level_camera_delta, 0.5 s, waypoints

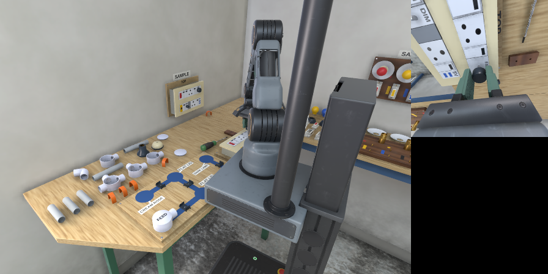R 222 519 1118, 0 100 1, -77 0 64, 26. Base. Camera 626, 0 46 89, 100 0 0

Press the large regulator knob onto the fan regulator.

R501514500500500500489 B500500500
